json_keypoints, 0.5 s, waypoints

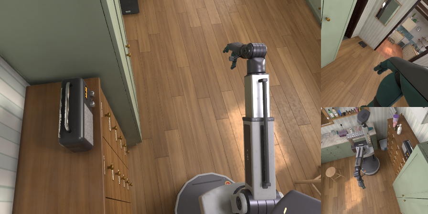R 739 -41 1253, 2 2 -100, 100 5 2, 90, tips 15 -5 122, 24 99 120, 6 100 123, -9 31 79, -19 32 71. Camera 88 426 2205, 41 -7 -91, -15 -99 1
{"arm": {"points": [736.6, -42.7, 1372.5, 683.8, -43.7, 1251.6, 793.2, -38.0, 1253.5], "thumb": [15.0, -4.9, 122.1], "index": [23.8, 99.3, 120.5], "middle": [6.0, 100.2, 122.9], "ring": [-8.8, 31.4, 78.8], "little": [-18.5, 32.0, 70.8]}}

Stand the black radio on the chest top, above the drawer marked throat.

{"arm": {"points": [679.0, 69.9, 1422.7, 655.3, 70.4, 1299.5, 724.4, 92.7, 1308.0], "thumb": [15.1, 12.6, 122.1], "index": [23.8, 80.6, 122.9], "middle": [6.0, 78.5, 123.0], "ring": [-9.0, 31.4, 78.6], "little": [-18.1, 32.0, 70.7]}}
